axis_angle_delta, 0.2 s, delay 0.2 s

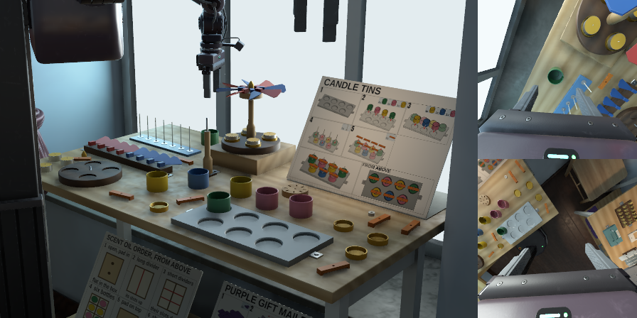R 393 -471 495, 0 0 -100, 0 -100 0, 110. L 494 510 173, -1 0 -100, -58 -82 0, 74. Base. Camera -107 -1598 665, 30 90 -31, 95 -31 0

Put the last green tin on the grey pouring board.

right position: 0.0 0.0 0.0
left position: -0.7 1.0 -6.8; rotation: 0.02 -0.08 1.00 5.5
base: 0.0 0.0 0.0
